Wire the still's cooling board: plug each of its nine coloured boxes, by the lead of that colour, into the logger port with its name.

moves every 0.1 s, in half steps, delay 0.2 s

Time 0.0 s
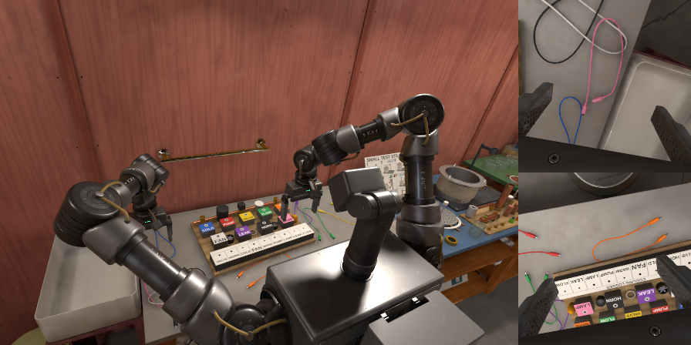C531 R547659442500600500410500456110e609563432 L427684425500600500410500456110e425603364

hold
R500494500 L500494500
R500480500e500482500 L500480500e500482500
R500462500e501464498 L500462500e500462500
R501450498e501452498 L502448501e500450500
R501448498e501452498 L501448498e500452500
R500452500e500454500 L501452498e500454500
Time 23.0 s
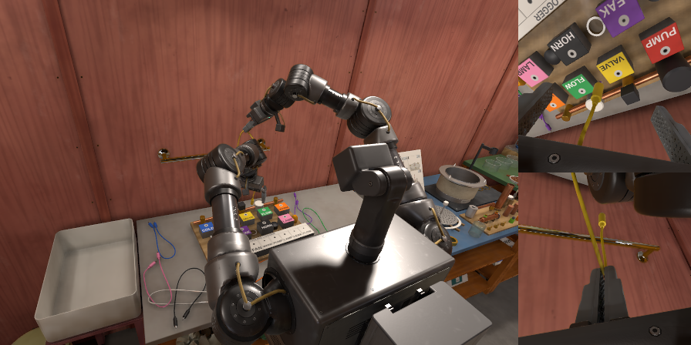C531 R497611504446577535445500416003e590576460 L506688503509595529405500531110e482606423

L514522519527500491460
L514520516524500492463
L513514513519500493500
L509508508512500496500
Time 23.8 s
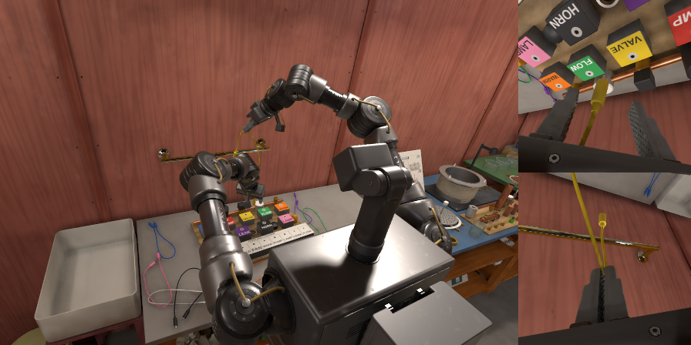C531 R497611504446577535445500416003e590576460 L510694508516585550405500531056e472612422

hold
hold
L499498490491500504500
L500498481480500506500
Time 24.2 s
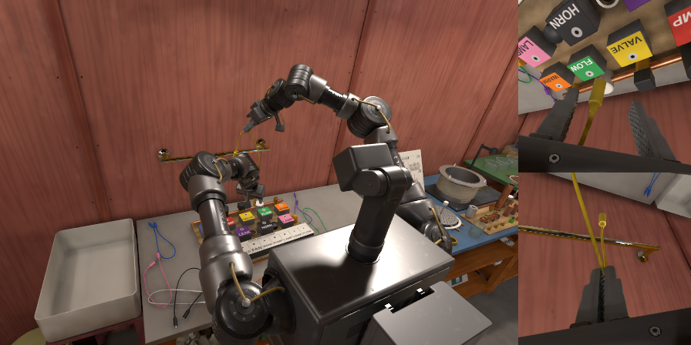C531 R497611504446577535445500416003e590576460 L510694508516585550405500531056e471612422

L504498479477500507500
L505498482481500507500
L503500488488500504500
L499500494
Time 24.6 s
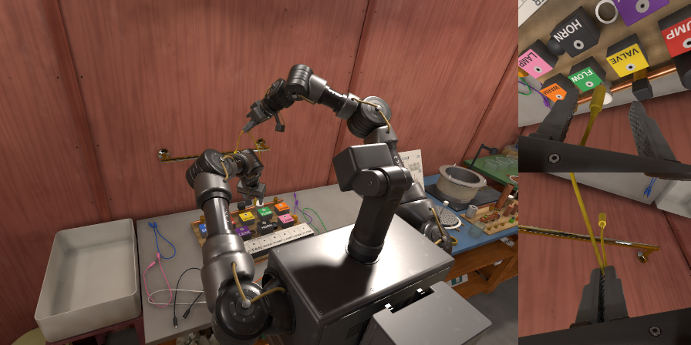C531 R497611504446577536445500417003e590576460 L510694504513591539405500531056e477610423

hold
hold
hold
hold
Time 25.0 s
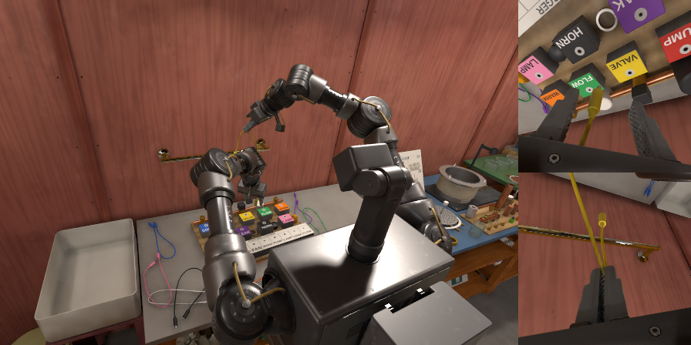C531 R497611504446577535445500416003e590576460 L510694504512592536405500531056e479609423

L500500500500500500460
L500500500500500500460
L500500500500500500460
L501500498500500500463
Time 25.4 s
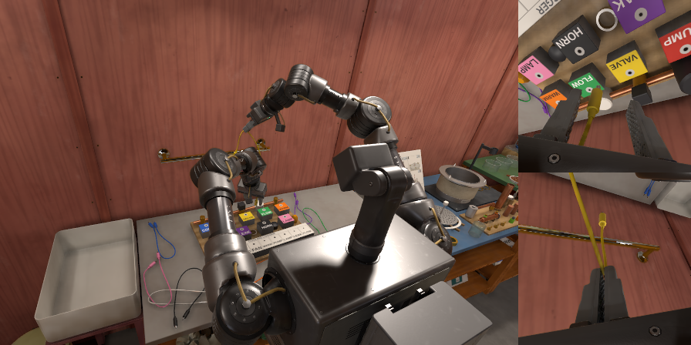C531 R497611504446577535445500416003e590576460 L510694504512592536405500531044e479609423

hold
L500498500
hold
hold
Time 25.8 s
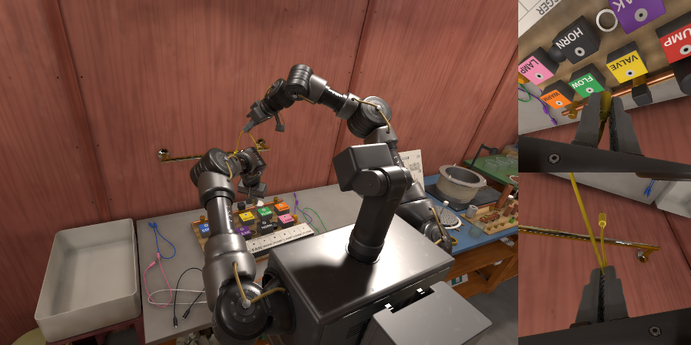C531 R497611504446577535445500416003e590576460 L510694504512592536405500531011e478609423

hold
R496524526 L487508520
R491550551 L474520545497500501500
R486576574 L464538565496500502500
R485586580 L465552567496500502500
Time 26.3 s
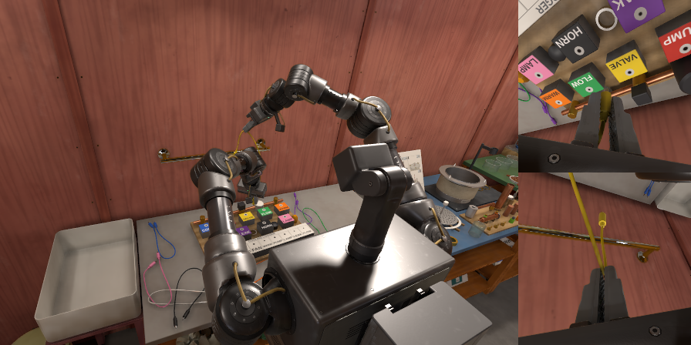C531 R497612505446576536445500416003e589577461 L509694505512592536405500531011e479610424

R487596565e490556531 L475566548e565600524
R492600542 L486572526499500502500e553594517
R497588517 L496568507e531568508
R501568503 L499552502e518546502
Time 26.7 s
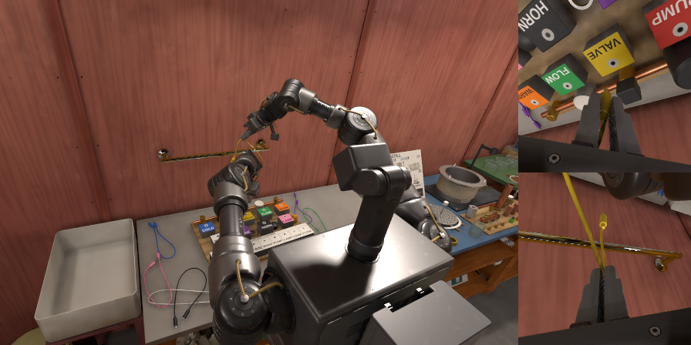C531 R494629520446577535445500416003e585588467 L503703517511594533405501531011e491626429

R501538498 L500530500e506524499
Le502510501
hold
hold
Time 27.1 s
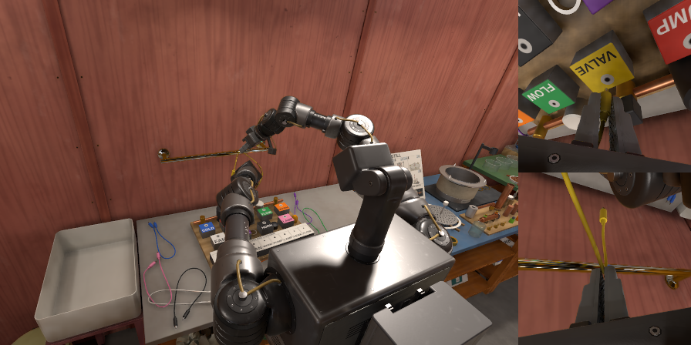C531 R494643522446577536445500417003e587595472 L502714518511594533405500531011e496636430

hold
hold
hold
hold
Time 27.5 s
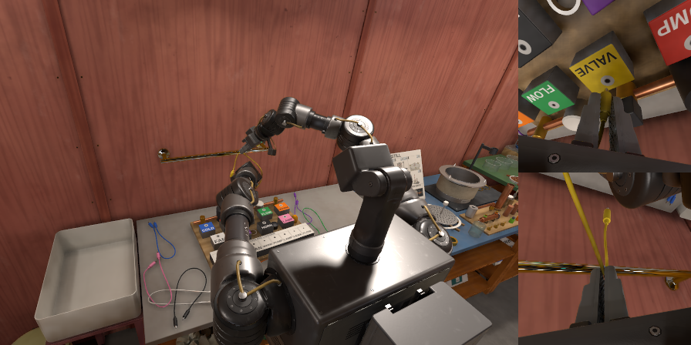C531 R494643522446577536445500417003e587595472 L502714517511594533405500531011e495636430

hold
hold
L500506500
L500516500
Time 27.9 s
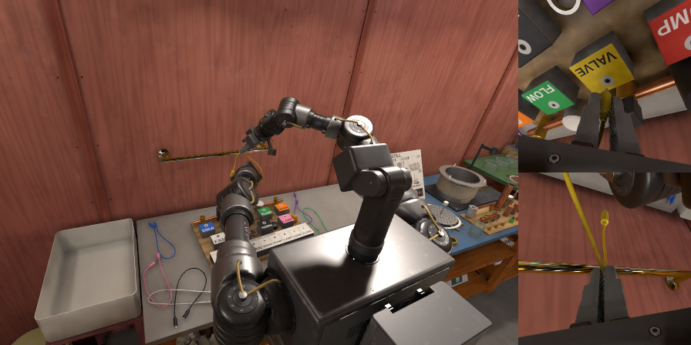C531 R494643522446577535445500417003e587595472 L502714518511594533405500531011e495636430

L501524498
L500528500
L500526500
L500526500
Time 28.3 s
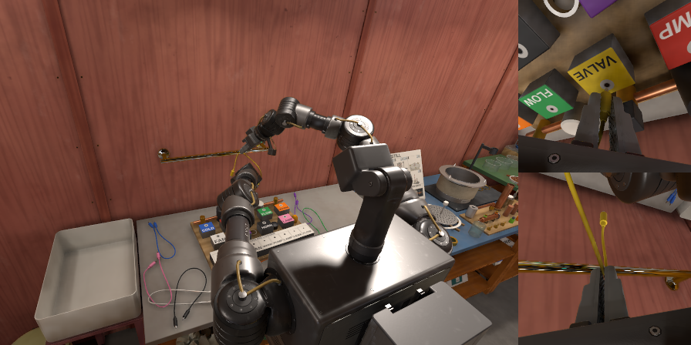C531 R494643522446577535445500417003e587595472 L502717517511594533405500531011e496639430

L500528500
hold
hold
L500530500
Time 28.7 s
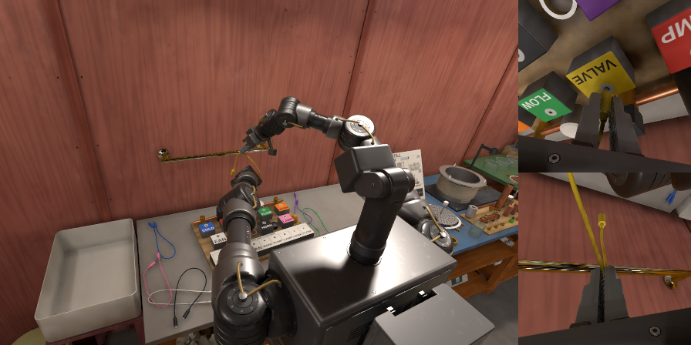C531 R494642521446576536445500416003e587595472 L502718517511593534405499531011e497641430

hold
hold
hold
hold
hold
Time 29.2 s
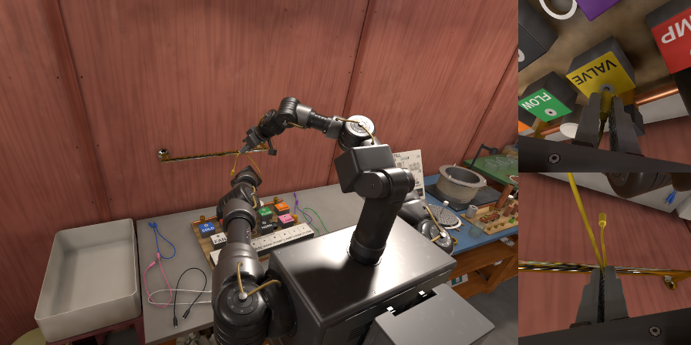C531 R494642521446576536445500416003e587595472 L502718517511593534405500531011e497641430

L500524500
L499518497
L499516497
L499514497
L499512497
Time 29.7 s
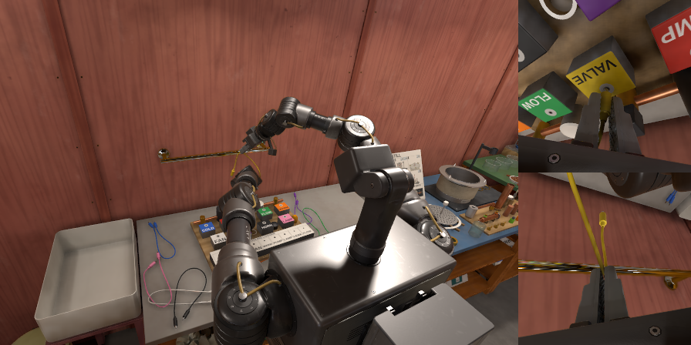C531 R494643521446576536445500417003e587595472 L502718517511593534405499531011e496640430

L499510497
L501508498
L500508500
L501508498
hold
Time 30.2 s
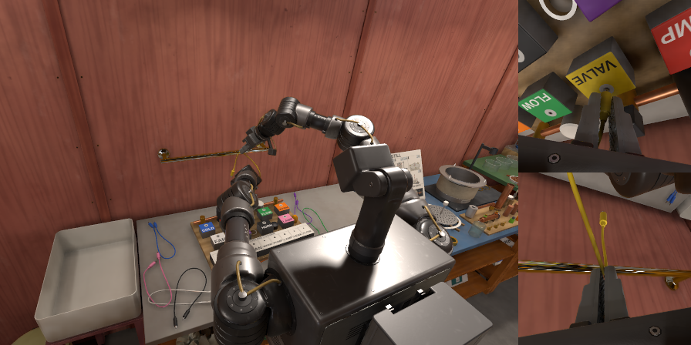C531 R494643522446576536445500417003e587595472 L502718517511594534405500531011e496639430

hold
hold
hold
hold
L502508497
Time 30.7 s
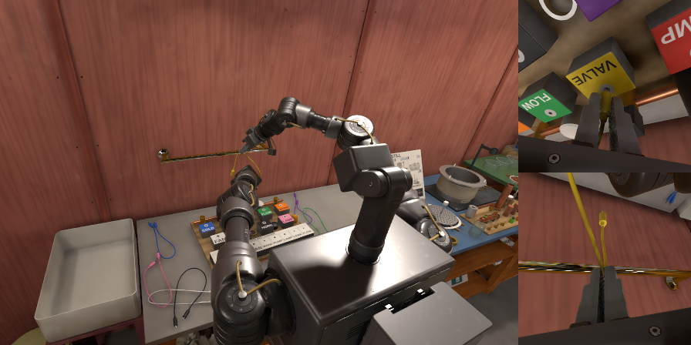C531 R494643522446577536445500416003e587595472 L502718517511594534405500531011e496639430

hold
L500510496
L498508496
L499508497
hold
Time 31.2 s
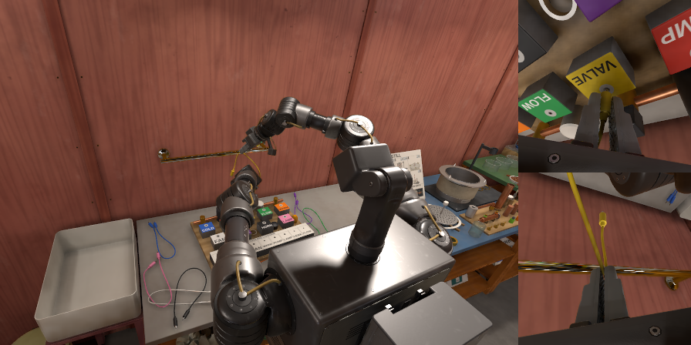C531 R494643522446577536445500416003e587595472 L502718517511593534405499531011e495639430

L502508497
hold
hold
hold
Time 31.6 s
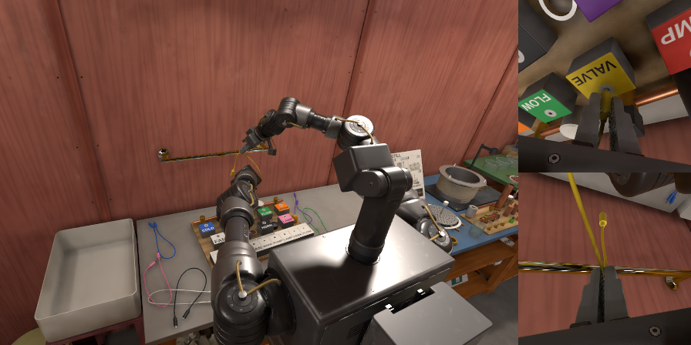C531 R494643522446577536445500417003e587595472 L502718517511593534405499531011e495639430

L501510498
L500508500
L499508502
L501508503
hold
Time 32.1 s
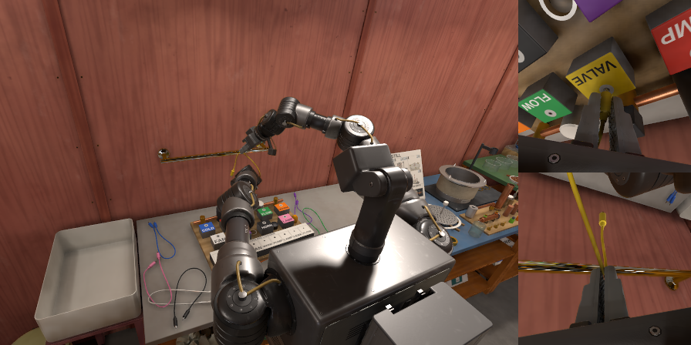C531 R494643521446576536445500417003e587595472 L502718517511594534405500531011e496640430

L502508504
L504508505
L505508503
hold
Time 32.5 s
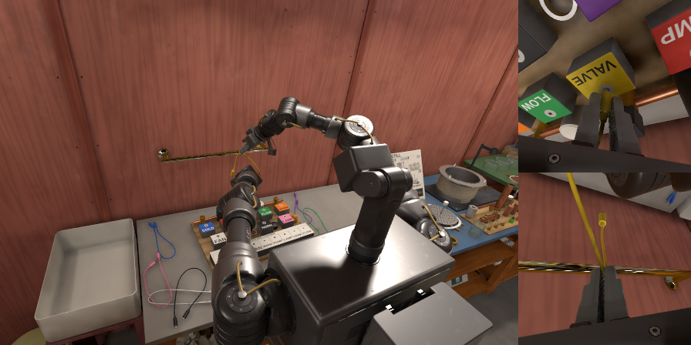C531 R494643521446576536445500416003e587595472 L502718517511594533405500531011e497641430

L508508503
hold
L507510500
hold
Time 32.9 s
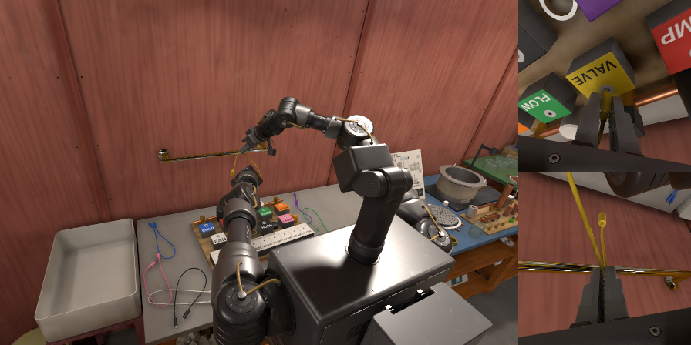C531 R493643521446577536445500416003e587595472 L502718517510594533405499531011e498641430

L508508498
hold
L507510497
L505510496
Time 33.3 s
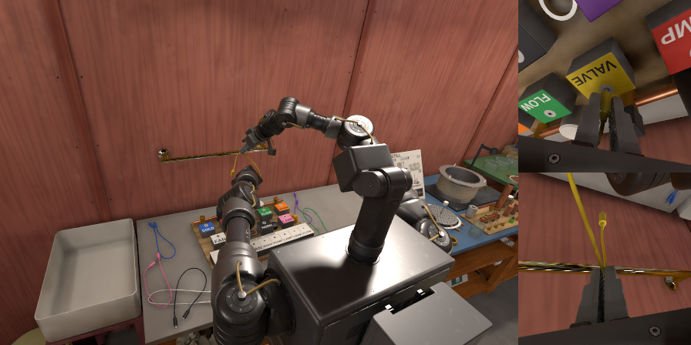C531 R493643521446577536445500416003e587595472 L502718517510594534405499531011e497640430

hold
L503508495
L502508497
L499508497
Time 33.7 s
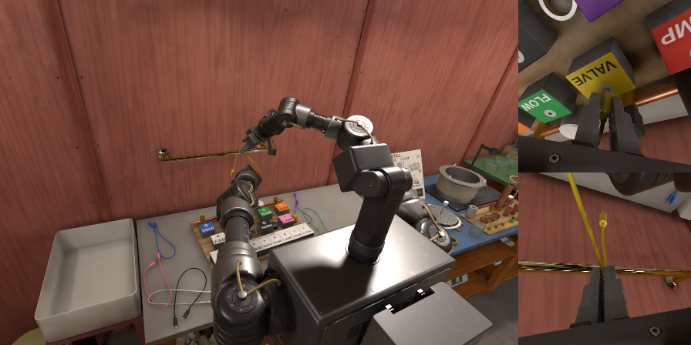C531 R494643522446577536445500417003e587595472 L502718517510593534405499531011e496639430

L499510497
L498508499
L497508501
hold
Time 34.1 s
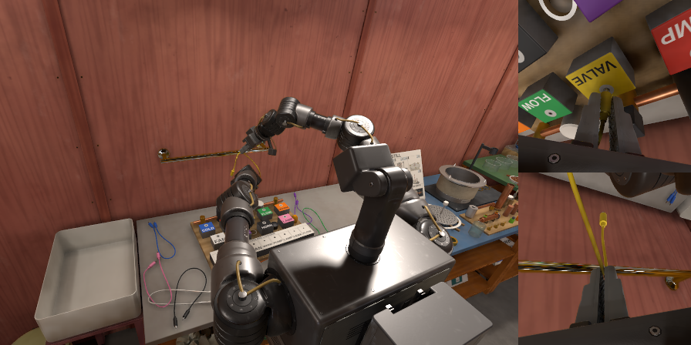C531 R494643522446576536445500417003e587595472 L502718517511593534405500531011e495639430

L496508502
L495508504
L496508507
L497508508
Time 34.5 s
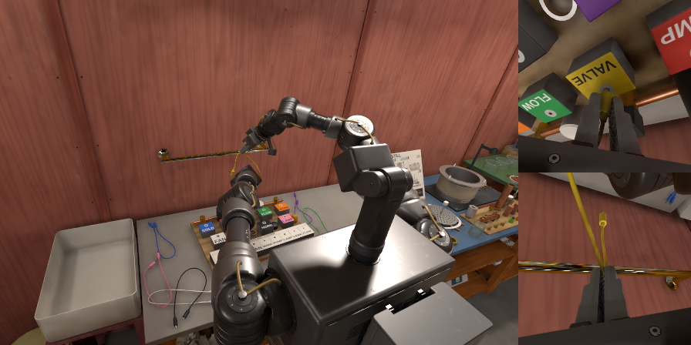C531 R494643521446576536445500417003e587595472 L502718517511594533405500531011e497640430

hold
L498508511
L498508511
L501508510
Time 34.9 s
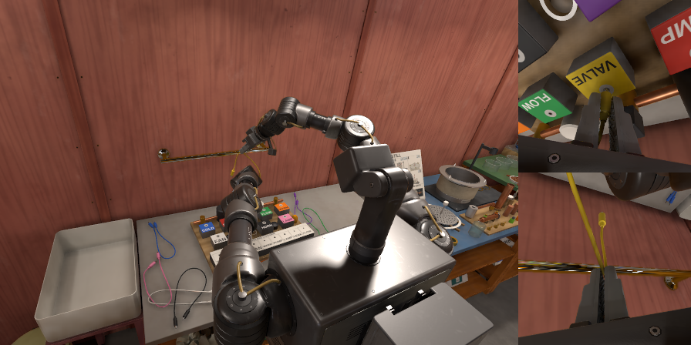C531 R494643521446576536445500416003e587595472 L502718517511594532405501531011e499642430

L502508508
L501508506
L503508502503502499500
L503508499
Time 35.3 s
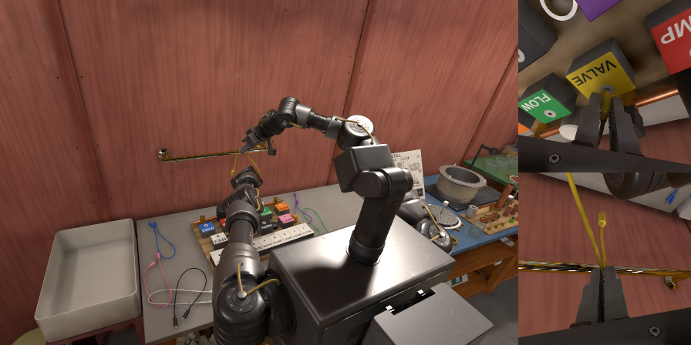C531 R494643521446576536445500416003e587595472 L502718517511594532405500531011e500643430

L502508497
L500508496
hold
L500510496
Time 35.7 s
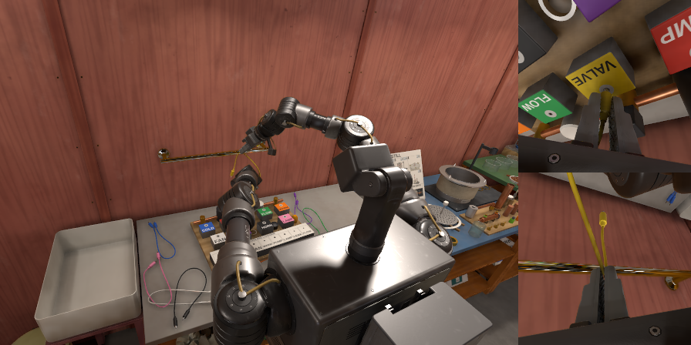C531 R494643522446577536445500417003e587595472 L502718517511594534405499532011e496640430

hold
L503508495
hold
L504510493
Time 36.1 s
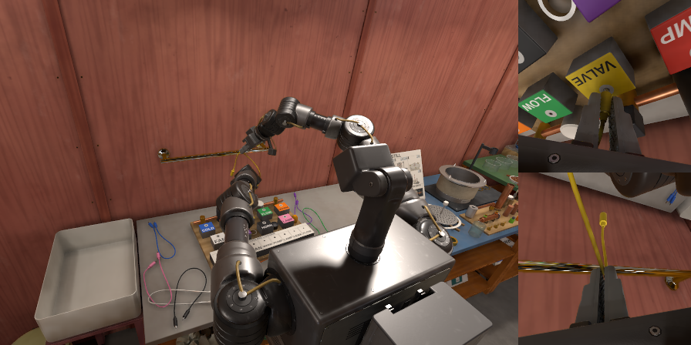C531 R494643522446577536445500417003e587595472 L502718517511593534405500532011e495639430

L505510492
L506508490
L506508487
hold
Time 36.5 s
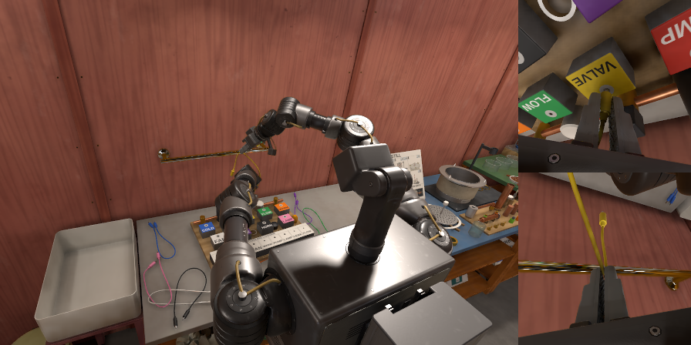C531 R494643522446577536445500417003e587595472 L502718517510593535405499532011e494639430

L507510485
L507510485496500500500
L505510492498500499500
L503510495500500500500
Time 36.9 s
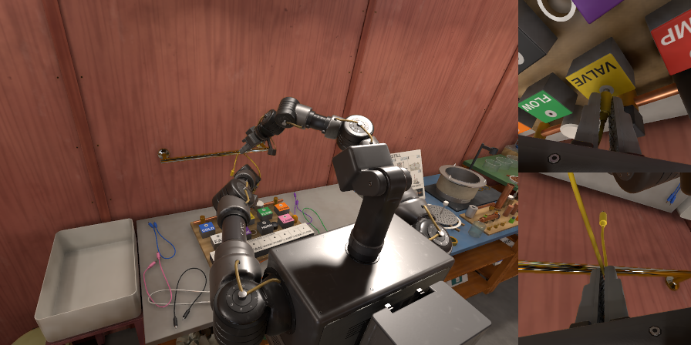C531 R494643522446577535445500417003e587595472 L502718517510593536405498531011e492638430

L502512497500500500500
L502514497502500501500
L502514497502500501500
L502512494
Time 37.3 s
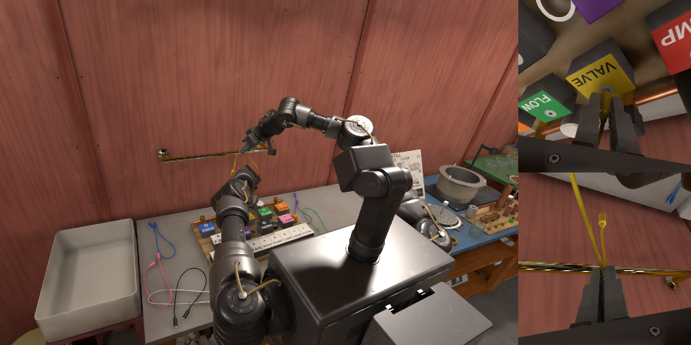C531 R494643521446576536445500416003e587595472 L502718517509592538405497531011e491637429

L501508491498500499500
L500508496
L501508498
hold
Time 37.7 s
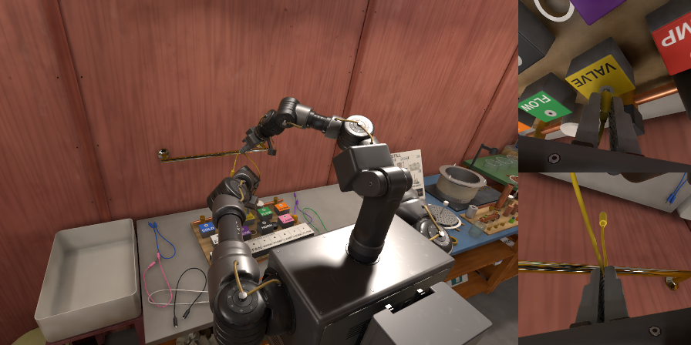C531 R494643522446577535445500417003e587595472 L502718517509591539405496531011e488636429

hold
L501508498498498499500
L499508497
L499508494
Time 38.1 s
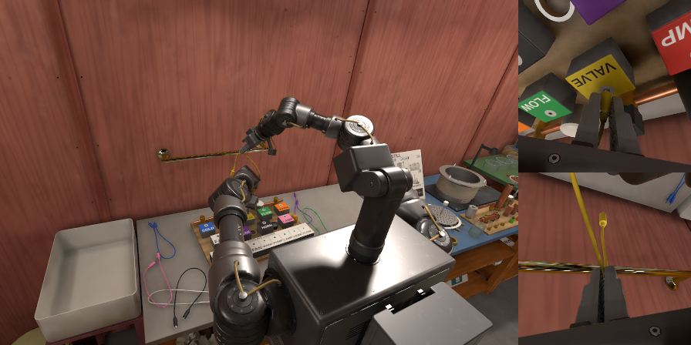C531 R494643522446576536445500417003e587595472 L502718517509592539405496531011e489637429

L498510492
L494508491
hold
L492510490
